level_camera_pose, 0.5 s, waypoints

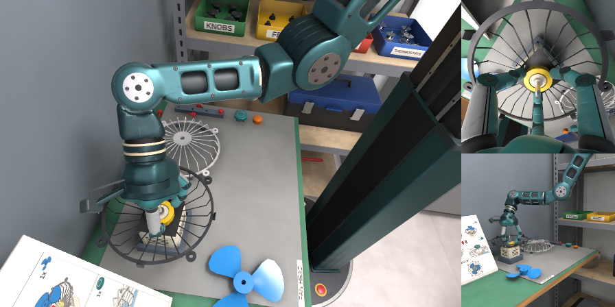R -99 466 230, 1 100 0, -14 0 99, 46, tips 0 -32 152, 27 16 152, -27 15 152. Base. Camera 578, 6 77 63, 100 -8 0
R475616307501600500486500599046t500500500i500500500m500500500 B500500500

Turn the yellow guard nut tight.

R475616307500600500578500563031t500509497i489492496m510490496
